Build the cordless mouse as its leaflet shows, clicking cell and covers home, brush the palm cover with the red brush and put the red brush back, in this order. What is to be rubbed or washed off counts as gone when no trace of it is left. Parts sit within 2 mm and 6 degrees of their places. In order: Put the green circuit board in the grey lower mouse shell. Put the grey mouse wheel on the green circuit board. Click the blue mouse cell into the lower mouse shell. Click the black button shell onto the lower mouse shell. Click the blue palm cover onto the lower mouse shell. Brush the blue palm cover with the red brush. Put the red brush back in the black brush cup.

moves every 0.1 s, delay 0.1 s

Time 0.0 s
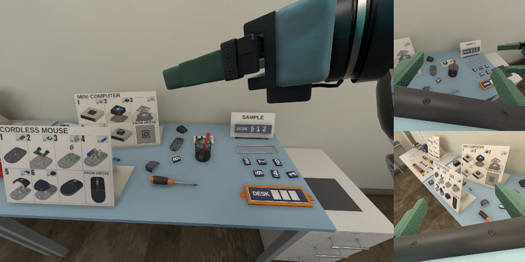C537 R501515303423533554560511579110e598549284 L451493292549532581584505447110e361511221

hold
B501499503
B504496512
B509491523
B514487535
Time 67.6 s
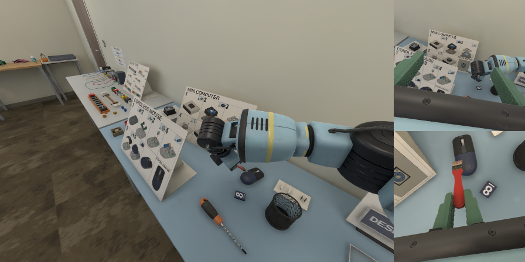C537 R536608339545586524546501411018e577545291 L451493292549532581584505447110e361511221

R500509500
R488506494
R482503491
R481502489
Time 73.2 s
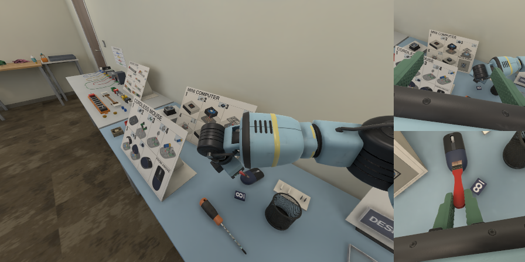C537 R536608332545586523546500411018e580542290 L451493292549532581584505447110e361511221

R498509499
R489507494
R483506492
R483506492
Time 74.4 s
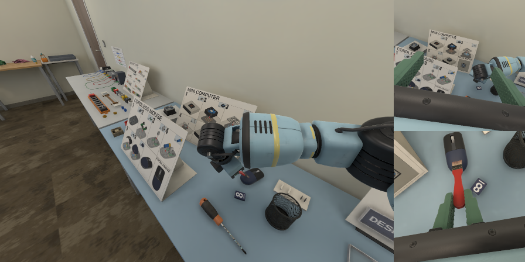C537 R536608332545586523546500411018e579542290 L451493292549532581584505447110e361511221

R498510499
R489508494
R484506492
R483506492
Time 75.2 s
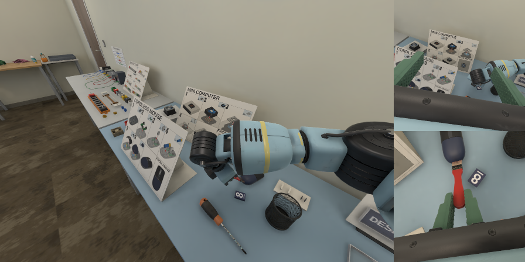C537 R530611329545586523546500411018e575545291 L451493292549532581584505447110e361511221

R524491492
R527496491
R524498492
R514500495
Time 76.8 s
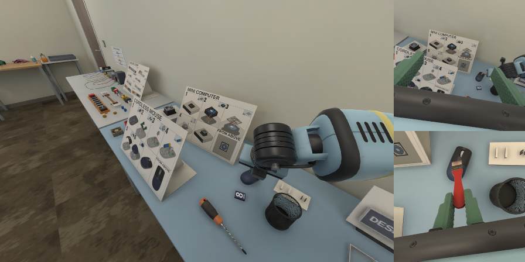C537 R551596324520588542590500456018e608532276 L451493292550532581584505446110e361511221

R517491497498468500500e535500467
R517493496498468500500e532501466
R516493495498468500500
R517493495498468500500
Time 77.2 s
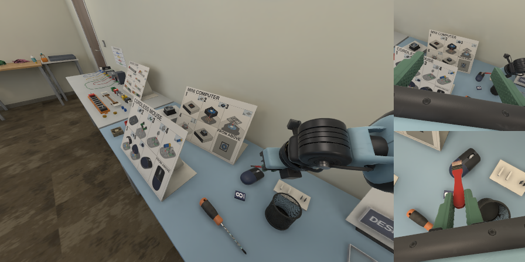C537 R559592322496590544600500509018e627534258 L451493292549532581584505446110e361511221

R517495494498468499500
R517494494499468499500
R518495494499468499500
R518495494498468499500
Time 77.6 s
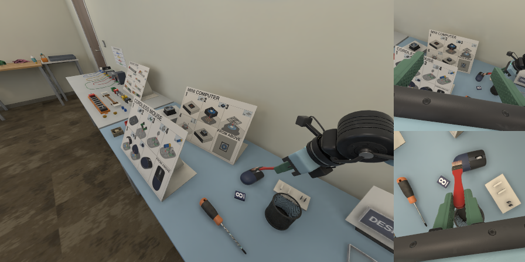C537 R566590319477591535585500553018e634537247 L451493292549532581584505446110e361511221

R518495493498468498500
R519496493499468498500e505501490
R521496492499467498500
R521496492499467498500
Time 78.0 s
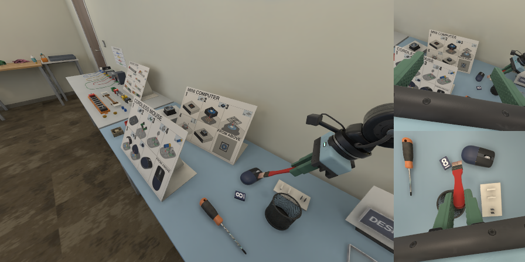C537 R575588316466592519550501586018e637538242 L451493292549532581584505447110e361511221

R522497492499467498500
R524498492500468497500
R526498491500468497500
R526498491500469498500
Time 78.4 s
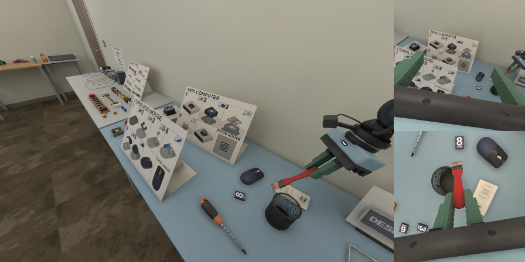C537 R584587313464593503510500599018e637539242 L451493292549532581584505447110e361511221

R522501492500473498500e499498502
R518505493500479498500
R510503496500488499500
hold
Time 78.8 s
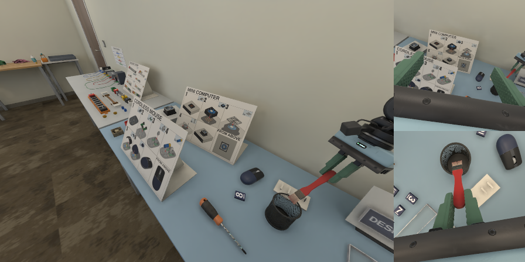C537 R593587309467594490475501597018e637540242 L451493292549532581584505447110e361511221

hold
hold
R495512499
R491524498
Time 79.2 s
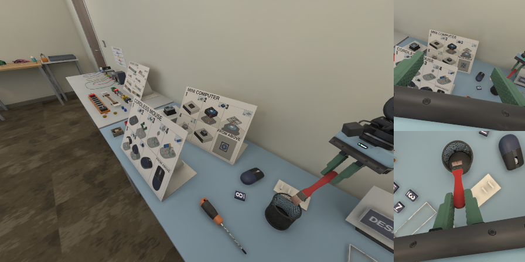C537 R592589309467594490473501596018e637540242 L451493292549532581584505447110e361511221

R488531497
R487532497
R486533496
R487531496
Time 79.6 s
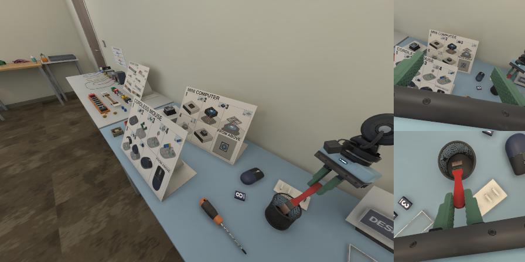C537 R587601308467594490473501596018e637544243 L451493292549532581584505447110e361511221

R490524497e499505503
R493517498e499501502
R494512499
R495511499
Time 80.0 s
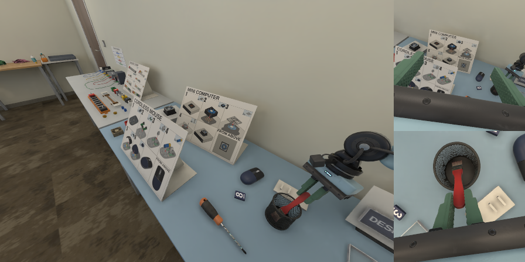C537 R583611306467594490473501596018e636547244 L451493292549532581584505447110e361511221

R498507499
hold
hold
hold
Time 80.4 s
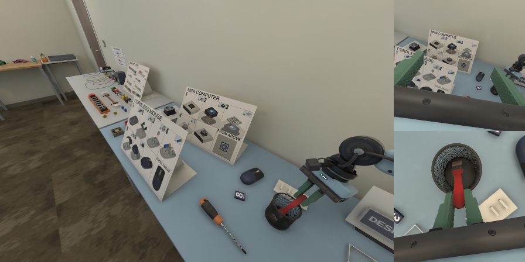C537 R582613306467594490473501596018e636548245 L451493292549532581584505447110e361511221

hold
R500500500500500500521
hold
hold
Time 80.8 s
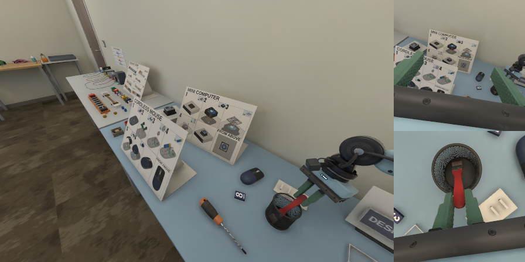C537 R582613306467594490473501596033e636548245 L451493292549532581584505447110e361511221

hold
R501497501
R504488501
R507478502500500500532
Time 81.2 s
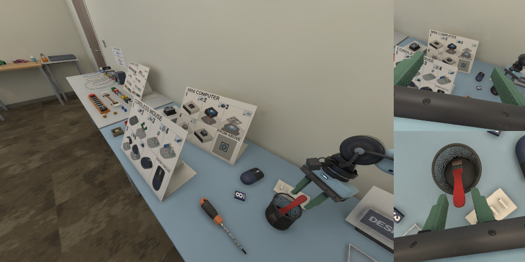C537 R583611306467594490473501596039e636547245 L451493292549532581584505447110e361511221

R509472502
R509469502
R509463503
R508460503
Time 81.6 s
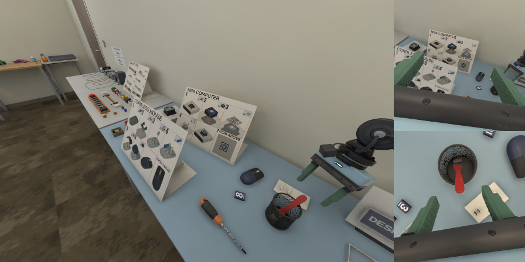C537 R586600307467594490473501596071e637544243 L451493292549532581584505447110e361511221

R507464502
R505474501e499488500
R503487501e499491500
Re500499500
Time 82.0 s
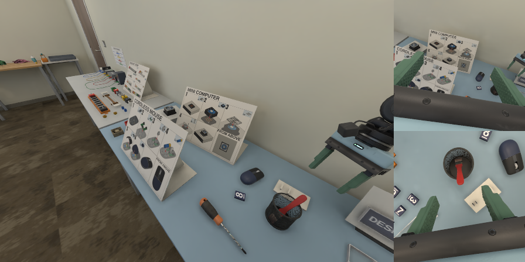C537 R589586308467594490473501596071e637540243 L451493292549532581584505447110e361511221

hold
R500500500
hold
hold
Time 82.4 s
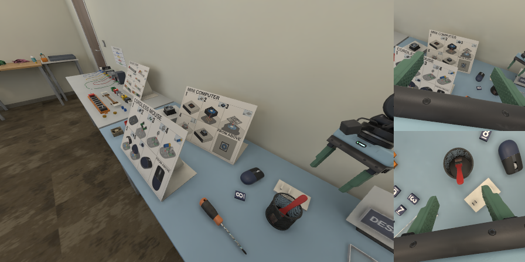C537 R589585308467594490473501596071e636539243 L451492292549532581584505447110e361511221

hold
hold
hold
hold
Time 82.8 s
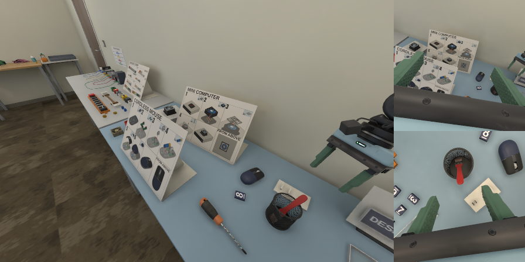C537 R589585308467594490473501596071e636539243 L451493292549532581584505447110e361511221

hold
hold
hold
hold
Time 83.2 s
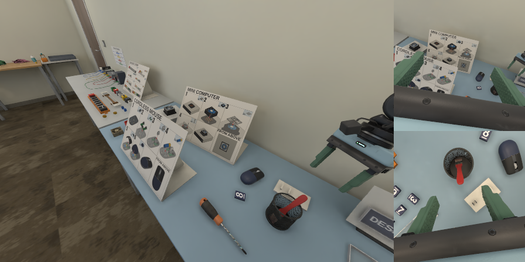C537 R589585308467594490473501596071e636539243 L451493292549532581584505447110e361511221

done
